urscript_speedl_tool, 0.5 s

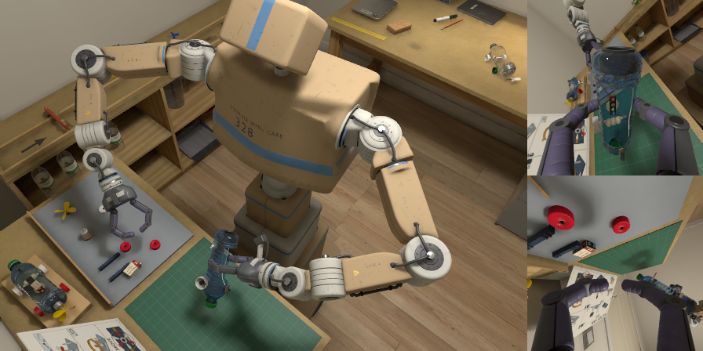R -352 986 545, 45 59 -67, 89 -23 39, 16, tips 0 -17 130, 0 16 130. L -108 926 438, -76 46 45, 64 61 47, 45, tips 0 33 145, 0 -29 146. Base. Camera 1087, 0 79 61, 100 0 0

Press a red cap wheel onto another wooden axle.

speedl(in_tool([0.137, -0.098, -0.084, 0.09, 0.67, -0.42]), a=5) # right
rq_move(222) # right
set_thumb([0.000, 0.000, 0.000]) # right
set_index([0.000, 0.000, 0.000]) # right
speedl(in_tool([0.000, 0.000, 0.001, 0.00, 0.00, 0.00]), a=5) # left
rq_move(194) # left
set_thumb([0.000, 0.000, 0.000]) # left
set_index([0.000, 0.000, 0.000]) # left
set_base([0.000, 0.000, 0.000])
